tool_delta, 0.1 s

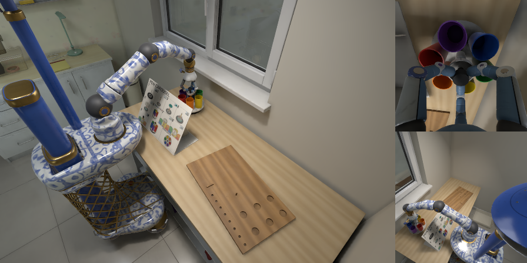R -49 790 1203, 0 100 0, 97 0 23, 27, tips 0 -21 133, 18 10 133, -20 11 133. Base. Camera 1675, 0 70 71, 100 0 0

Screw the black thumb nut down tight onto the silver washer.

R500501501500500512499t500499500i499500499m502500499 B500500500
